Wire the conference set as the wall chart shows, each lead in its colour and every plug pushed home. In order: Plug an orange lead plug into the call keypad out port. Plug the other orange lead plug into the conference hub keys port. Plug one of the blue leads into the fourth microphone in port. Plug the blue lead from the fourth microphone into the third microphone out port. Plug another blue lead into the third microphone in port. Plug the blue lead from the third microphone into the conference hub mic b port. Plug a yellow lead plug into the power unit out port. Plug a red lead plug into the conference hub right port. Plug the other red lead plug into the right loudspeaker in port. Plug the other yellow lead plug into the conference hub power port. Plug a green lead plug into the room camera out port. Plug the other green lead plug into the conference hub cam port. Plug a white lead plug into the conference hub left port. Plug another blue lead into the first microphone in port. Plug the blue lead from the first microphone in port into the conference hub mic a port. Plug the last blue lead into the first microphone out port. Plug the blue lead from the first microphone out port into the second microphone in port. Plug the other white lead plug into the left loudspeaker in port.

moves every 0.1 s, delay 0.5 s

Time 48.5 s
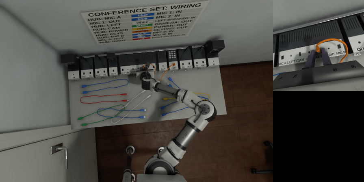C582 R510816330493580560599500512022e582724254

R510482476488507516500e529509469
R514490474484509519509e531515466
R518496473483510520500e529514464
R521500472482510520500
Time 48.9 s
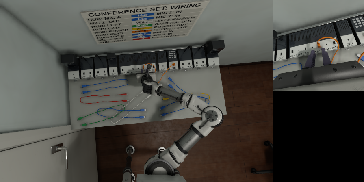C582 R511801322491581557599505510022e588715246

R524503470480510519500
R526507469479510517500
R528510469479510516500
R529512469478510515500e515524467
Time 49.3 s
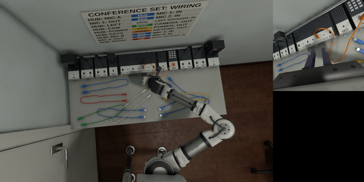C582 R517796311475587542595531494030e600719231

R530514470477510513500
R529516470476510512500
R528518471475509511500
R527519473474509510500
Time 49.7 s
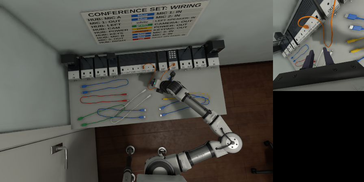C582 R528798298457588521582548468031e609729215

R525519475474508508500e501511496
R522519477474507507500
R519518480473507505500
R515518483474506504500
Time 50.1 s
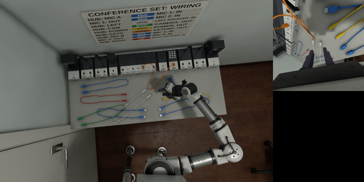C582 R540804285442581499566546440031e613739205

R510517487476505503500
R506514491481503502500e495509517
R503511494488501501500e496505513
R501507497494501500500
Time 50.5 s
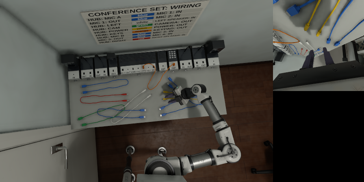C582 R549811276433571479554528421031e613743204

hold
hold
hold
hold
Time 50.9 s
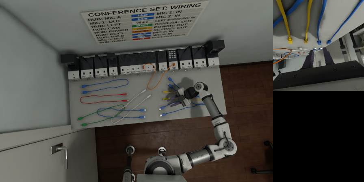C582 R553818270428558462548503412031e611748209

hold
R494501496
R487503492
R480506488501499500500
R477508486
R481513489
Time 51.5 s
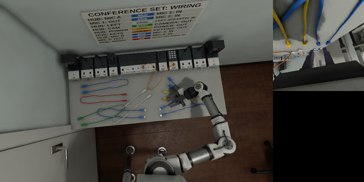C582 R553819270428557461548500412031e611748211

R488517493e499507501
R494515496
R498510499
R499505500
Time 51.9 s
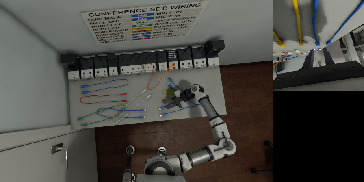C582 R546821266428557461548501413031e611749209

hold
R500500500
R500500500500500500469
hold
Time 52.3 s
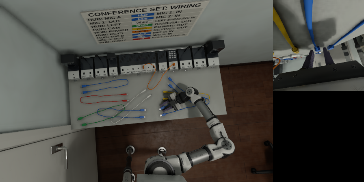C582 R542827263428557461548501413031e611752209

hold
hold
hold
hold
hold
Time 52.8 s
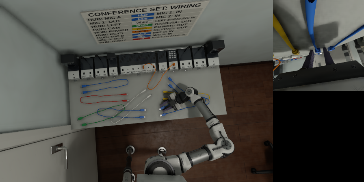C582 R541828263428557461548501412023e611753209

hold
R501496501500500499500
R502490503500500497500
R506482509501500491500
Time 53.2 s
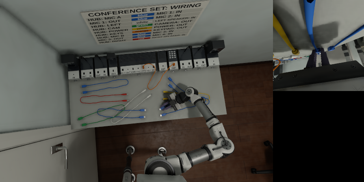C582 R541828263428557461548501412015e611753209

R511476516502501484500
R518474524504502478500e496450516
R525474533505503474500e490443522
R532475540505503472500
R536477546506504472500
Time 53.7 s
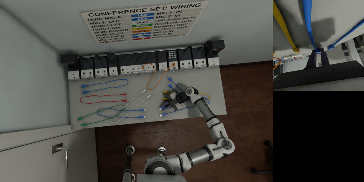C582 R542825264430560461548499412015e611748210

R539480549507504474500
R540483551508504475500
R541487552509505475500e481485526
R542490553509505475500e481492527
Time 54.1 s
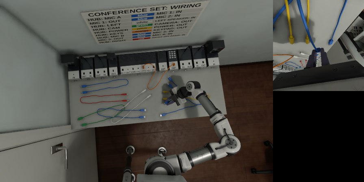C582 R552814276454582467543488411015e607726219

R543493553510505475500e483502527
R542497553511505474500e483507527
R540503552513505474500e480506528
R538507549514504474500e478506528
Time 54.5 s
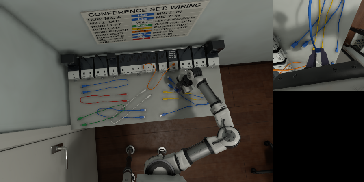C582 R567806295483596476533483407015e601716227

R533512543513503476500e482516525
R527517537512503479500e486525522
R519521527509502486500
R511522518505501492500
